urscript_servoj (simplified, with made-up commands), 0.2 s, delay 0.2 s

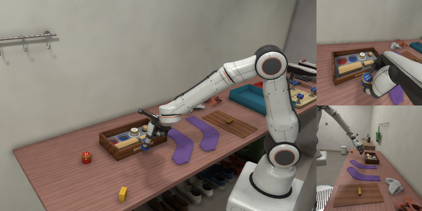R joints -18 14 120 -73 47 125, 635 63 111, 30 14 -94, 40 -92 -1, 22, tips 21 37 176, 22 98 178, 9 62 91, -14 59 81, -30 59 74. Torso joints 486. Camera 63 1028 871, 43 -79 -45, -86 -51 7
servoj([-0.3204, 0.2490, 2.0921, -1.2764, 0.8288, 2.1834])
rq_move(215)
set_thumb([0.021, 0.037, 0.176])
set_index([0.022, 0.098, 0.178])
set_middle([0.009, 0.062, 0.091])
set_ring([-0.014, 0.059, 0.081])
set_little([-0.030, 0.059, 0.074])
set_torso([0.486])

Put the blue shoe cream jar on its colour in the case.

servoj([-0.2060, 0.4232, 1.8202, -1.2069, 0.8012, 2.0077])
rq_move(242)
set_thumb([0.023, 0.056, 0.172])
set_index([0.024, 0.081, 0.174])
set_middle([0.009, 0.063, 0.090])
set_ring([-0.015, 0.060, 0.080])
set_little([-0.030, 0.059, 0.073])
